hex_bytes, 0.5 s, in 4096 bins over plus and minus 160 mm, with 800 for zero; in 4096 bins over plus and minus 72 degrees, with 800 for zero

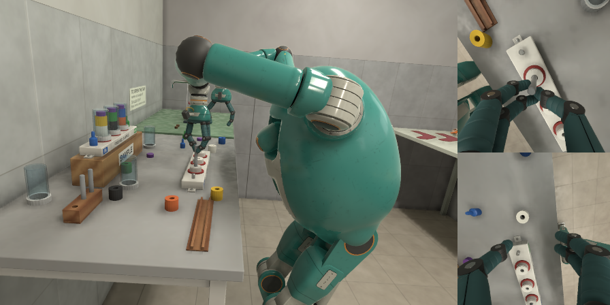R -24 233 1292, 0 100 0, 99 0 -12, 68, tips 0 -43 146, 12 42 147, -12 41 147. L -90 272 970, 2 99 -10, -86 7 51, 0, tips 0 7 144, 12 -12 146, -12 2 142. Base. Camera 386, 2 28 96, 100 -7 0

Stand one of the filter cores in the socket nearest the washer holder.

80080080080080080076B80080080080080080080080080080A7FB791800800800F7280092E88F8006D287380076B830800800800
